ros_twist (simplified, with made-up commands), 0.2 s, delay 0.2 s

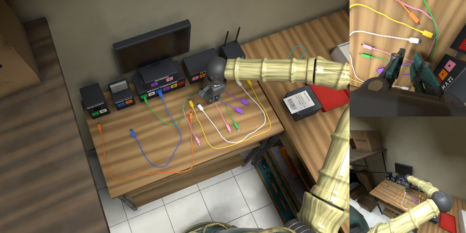R 713 -220 94, 0 0 -100, 100 8 0, 24. Camera 206 136 1320, 36 -13 -92, -36 -93 -1

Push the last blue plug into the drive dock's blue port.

twist: {linear: {x: -0.020, y: 0.239, z: -0.001}, angular: {x: -0.02, y: 0.01, z: 0.00}}
gripper: {position: 0.024}
